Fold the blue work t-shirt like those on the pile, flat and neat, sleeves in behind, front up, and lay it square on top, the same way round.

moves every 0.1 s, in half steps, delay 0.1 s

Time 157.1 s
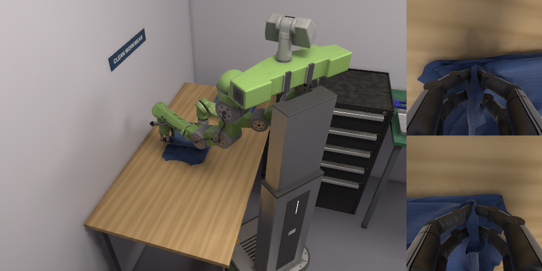C540 R488820613493599490468488406001t518491647i518508645m482509644r482491645e566767597 L439820629507598520530479593000t519506647i518490647m482486645r482504646e492764565

R499516492 L500514490
R501516492498500502500 L499514492498500502500
R500514490 L501514492
R501512492498502502500 L501514492
R501510492498500502500 L499510492
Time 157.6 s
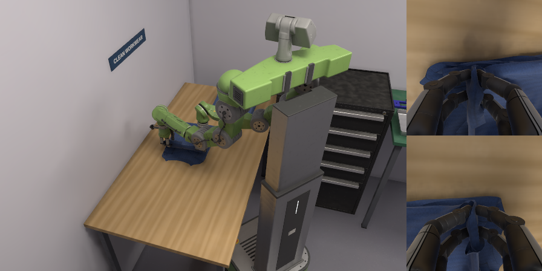C540 R487825611492599487468486406001t518491647i518508645m482509644r482491645e566768597 L439825627507598519531480593000t519506647i518490647m482486645r482504646e492766564

R501506494498500502500t500523487 L499506492r500470480
R501502494498500502500t500517491i500478489m500481491r500521490 L501502492498500502500t500482490i500525487m500522490r500479487
R501500494t500505497i500492497m500493498r500508497 L501500494t500494496i500512495m500513497r500493495
R501500492t500493500i500508501m500507502r500494501 L501498494t500508499i500496499m500499501r500510500
R499500492t500496500i500505501m500503502r500497501 L499498494t500503499i500499500m500503501r500506500
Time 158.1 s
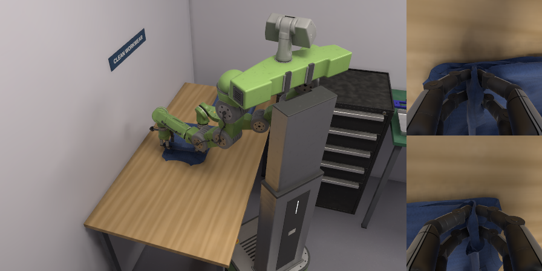C540 R487826609492599486468484407003t518489647i518509646m482511645r482489646e566768596 L438826625506598518531481593002t519509647i518491646m482488646r482507646e493766563

Rt500491499i500511501m500509501r500491501 L499498494t500509499i500493500m500496501r500510500
R501498494t500497500i500505501m500504501r500496501 L501498494t500504500i500496501m500498501r500506500
R501500494498500502500t500493500i500508500m500507500r500492500 L503498494498500500500t500508500i500492500m500493500r500508500
Rt500498500i500503500m500503500r500497500 L501498496t500502500i500497500m500497500r500503500
R503498496t500493500i500506500m500507500r500493500 L501498496t500507500i500492500m500492500r500507500
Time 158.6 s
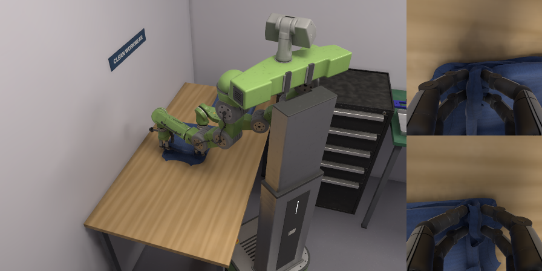C540 R486827608491598485468483407023t518481647i518520647m482519647r482481646e566768596 L437826624506598517531482593019t519518646i518483646m482483647r482518646e492766563

R501498494m500505500 L501498494t500506500i500493500m500493500r500506500
Rt500496500
R501498496i500502500 L501498496500500502500
hold
hold
